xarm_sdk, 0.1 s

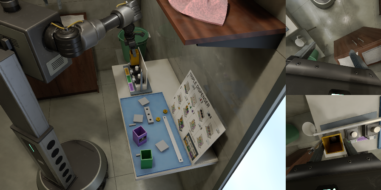R 634 -229 1016, 12 -13 -98, -76 -65 -1, 62. L 540 330 1260, 0 0 -100, 0 100 0, 110. Camera -493 -888 1941, 62 32 -72, 47 -88 1
right.set_servo_cartesian([633.8, -229.3, 1015.5, -179.7, -10.1, -49.1])
right.set_gripper_position(479)
left.set_servo_cartesian([540.3, 329.9, 1260.4, -180.0, -0.1, -180.0])
left.set_gripper_position(850)

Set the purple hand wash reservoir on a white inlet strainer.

right.set_servo_cartesian([629.0, -226.2, 1038.4, -179.6, -10.1, -49.2])
left.set_servo_cartesian([539.8, 329.8, 1260.7, -180.0, 0.0, -179.9])
